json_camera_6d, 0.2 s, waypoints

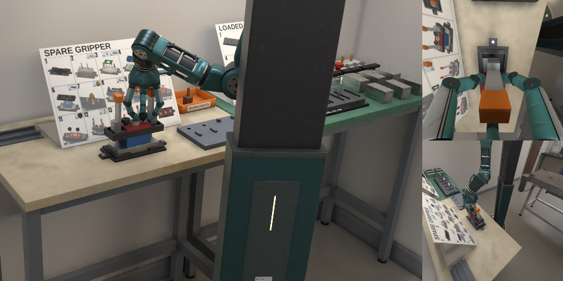R -200 -79 1804, -7 90 42, 13 43 -89, 31, tips 0 -24 152, 20 12 152, -21 12 152. Base. Camera 821, 8 -90 -42
{"arm": {"position": [-0.200, -0.079, 1.804], "rotation": [0.989, 0.011, 0.150, 0.131, 0.428, -0.894], "gripper": 0.031, "thumb": [0.000, -0.024, 0.152], "index": [0.020, 0.012, 0.152], "middle": [-0.021, 0.012, 0.152]}, "base": [0.000, 0.000, 0.000]}

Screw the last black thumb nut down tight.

{"arm": {"position": [-0.200, -0.080, 1.804], "rotation": [0.989, 0.011, 0.150, 0.131, 0.428, -0.894], "gripper": 0.035, "thumb": [0.000, -0.025, 0.152], "index": [0.022, 0.013, 0.152], "middle": [-0.022, 0.012, 0.152]}, "base": [0.000, 0.000, 0.000]}
